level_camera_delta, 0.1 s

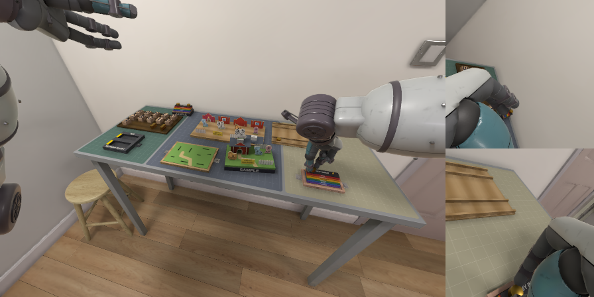R 324 404 417, 0 100 0, 93 0 38, 5, tips 21 39 153, 24 75 155, 9 54 85. L -227 9 444, 72 21 67, 69 -33 -64, 119, tips 21 14 152, 30 -130 154, 6 -130 154. Base. Camera 455, 0 62 79, 100 0 0

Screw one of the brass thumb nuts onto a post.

R500500500499500499495t502504499i501496499m500500499 L500500499 B500500500
